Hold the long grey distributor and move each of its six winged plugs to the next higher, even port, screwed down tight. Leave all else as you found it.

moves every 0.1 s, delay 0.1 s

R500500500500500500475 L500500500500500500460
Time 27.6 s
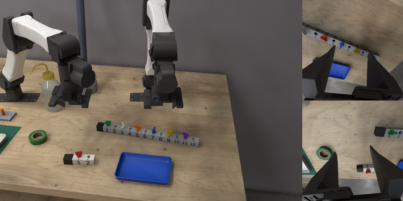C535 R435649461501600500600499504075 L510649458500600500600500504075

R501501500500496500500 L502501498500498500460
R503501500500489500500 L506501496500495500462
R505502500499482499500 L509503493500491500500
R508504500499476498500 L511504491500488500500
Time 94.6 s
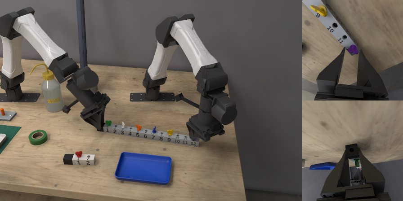C535 R457670462565575487519500598025 L540668442498600497571503570032

L501500501501430502500
L500499501501431501500
L500499500501436501500
L500500500501456501500
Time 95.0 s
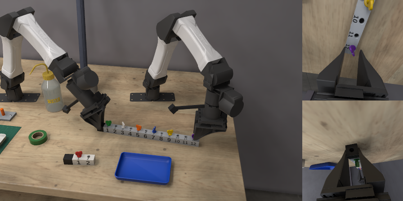C535 R457670462565575487520500598025 L540667442499600497489502599032

L500500500500479501500
hold
L500500500500499500500
L500500500500500500468
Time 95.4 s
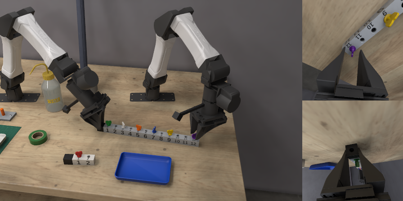C535 R457670462565575487520500598025 L540667442498600498462502592032

L500500500500501500500
L501500499500507499500
L501500499499527499500
L502500499499549499500
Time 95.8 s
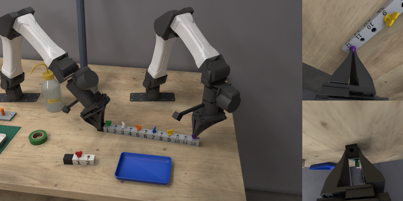C535 R457670462565575487519500598025 L540668442498600498468502595002

L502501499499563498500
L502501499498566498500
L501501498498568498500
L501500498498568498500
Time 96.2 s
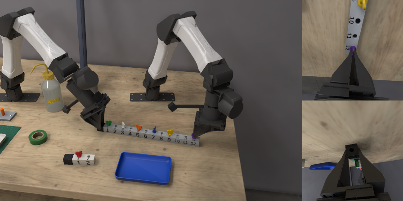C535 R457670462565575487519500598025 L540668442498600498544503590002

L500501498498568498500
L500501498498568498500
L500501498498568498500
L499501498498568498500
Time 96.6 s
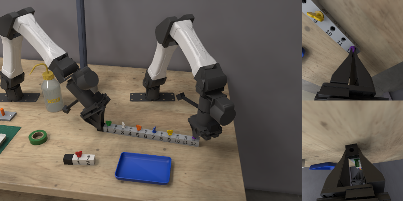C535 R457670462565575487520500598025 L540668442498600498597503524002

L499501499498568498500
L499501499498568499500
L500501500498567499500
L501500501498565499500
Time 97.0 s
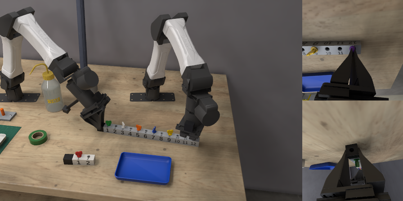C535 R457670462565575487520500598025 L539668442498600498580501441002

L500500500499552499500
L500500500499536499500
L500500499499520500500
hold
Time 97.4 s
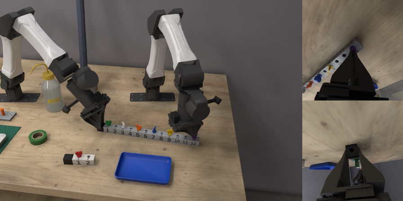C535 R457670462565575487519500598025 L539668442498600498535499406002

hold
L500500500500500500500
hold
hold
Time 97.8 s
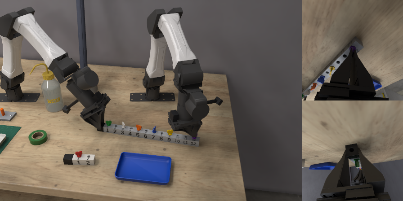C535 R457670462565575487519500598025 L539668442498600497533498406003

hold
L500500500500503500529
hold
hold
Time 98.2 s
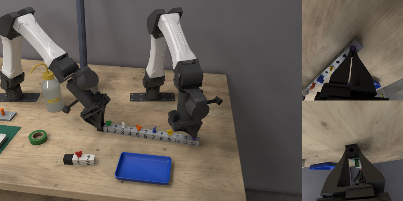C535 R457670462565575487519500598025 L539668442498600497533498406028

hold
L500499500
L500493500501503500500
L499485500501502500500
L494482501
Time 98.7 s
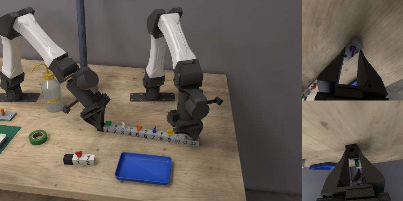C535 R457670462565575487519500598025 L539667442498600498531499405032

L487484503500502500500
L477488505500503500500
L469492507500504500500
L463497509500504500500
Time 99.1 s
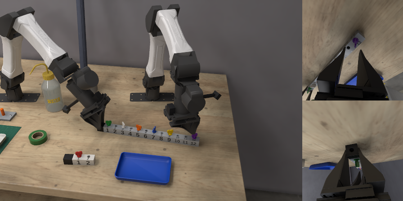C535 R457670462565575487519500598025 L533661443497600498528499404032

L462500509500504500500
L467505508501504500500
L476510506501504500500
L486516504500503500500
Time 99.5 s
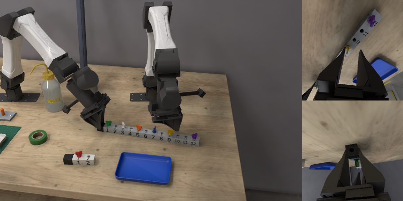C535 R457670462565575487519500598025 L520662446497600499523500403032

L494519501500502499500
L498514500
L500508500500501500500
hold
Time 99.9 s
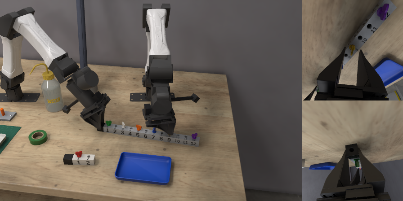C535 R457670462565575487519500598025 L518668447497600499521500402032

hold
L500500500500500500468
hold
hold
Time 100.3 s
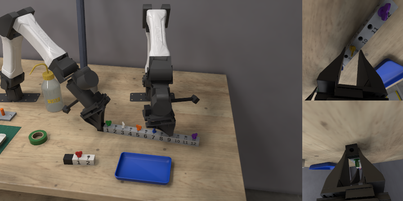C535 R457670462565575487519500598025 L518668447497600499520500402018

hold
L499500499500498500500
L499500499500481500500
L499500498501459500500
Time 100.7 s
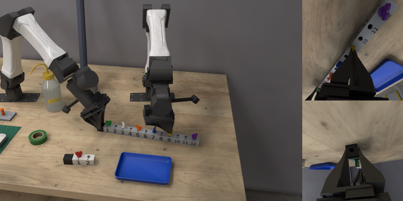C535 R457670462565575487519500598025 L518668447497600499522500402002

L499500498501443501500
L499500498501437501500
L500500498501435501500
L500500498501436501500
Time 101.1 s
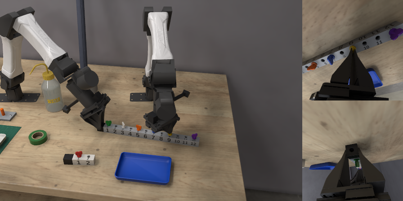C535 R457670462565575487520500598025 L518668447498600499573501432002

L500500498501436501500
L501500498501436501500
L501500498501436501500
L501500498501436501500
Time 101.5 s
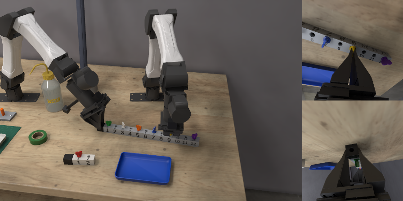C535 R457670462565575487520500598025 L518668446497600499598503518002

L502500499501436501500
L502500499501437501500
L502500499501437500500
L502500500502437500500
